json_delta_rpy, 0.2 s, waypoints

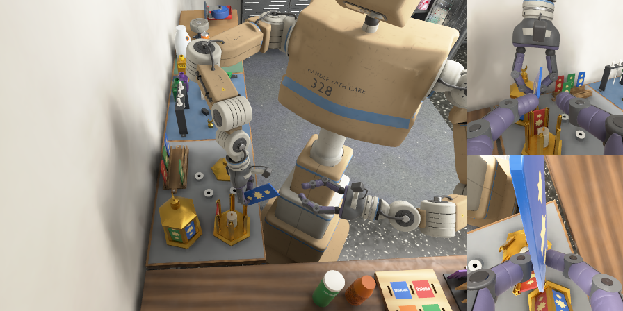R 452 -112 293, 0 23 -97, 98 21 5, 0, tips 0 -9 146, 0 5 144. L 404 33 383, 16 -98 -15, -98 -18 9, 16, tips 0 18 146, 0 -14 146. Base. Camera 886 114 1074, -54 -35 -77, -53 85 0

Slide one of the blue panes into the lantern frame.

{"right": {"position": {"x": -0.1, "y": -0.8, "z": 0.8}, "rotation": {"roll": 0.0, "pitch": 0.0, "yaw": 0.1}, "thumb": {"thumb_x": 0.0, "thumb_y": 20.4, "thumb_z": -11.6}, "index": {"index_x": 0.0, "index_y": -25.6, "index_z": -15.2}}, "left": {"position": {"x": 17.0, "y": -22.0, "z": -17.2}, "rotation": {"roll": -2.2, "pitch": -4.4, "yaw": 2.6}, "grip": 0.16, "thumb": {"thumb_x": 0.0, "thumb_y": 1.6, "thumb_z": 0.8}, "index": {"index_x": 0.0, "index_y": -3.7, "index_z": 1.2}}, "base": {"forward": 0.0, "left": -0.1, "turn_left": 0.0}}
